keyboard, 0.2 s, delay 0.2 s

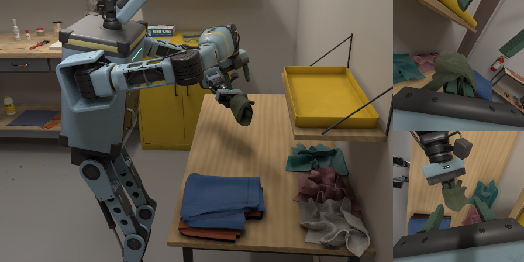R 147 579 1579, 24 96 10, 89 -26 37, 70. L 153 680 1563, 38 14 -92, -89 -20 -40, 8. Base. Camera 1717, -2 45 89, 100 4 0

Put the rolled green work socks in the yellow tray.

L> i7 e2 l16 x3
